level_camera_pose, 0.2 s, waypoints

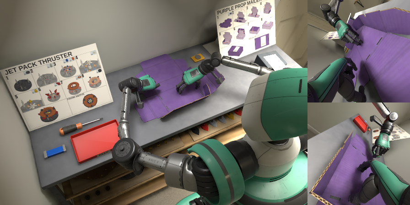R 190 1017 875, -6 99 14, -96 -1 -30, 80, tips 15 -1 124, 23 94 126, 6 94 125, -10 40 66, -22 39 60. L -21 1013 859, -9 91 41, -90 10 -42, 32, tips 16 -15 109, 15 -79 110, 7 -43 74, -10 -40 66, -21 -39 59. Base. Camera 1035, 1 79 61, 100 -1 0
R547754469494599514404499470080t500500500i500500500m500500500r500500500l500500500 L495753465491591541410510458032t500500500i500500500m500500500r500500500l500500500 B500500500

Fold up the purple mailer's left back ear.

R548757469494599514404499470080l501500500 L495758465490591541410509458033t500500499i500499499r500499501l500500501
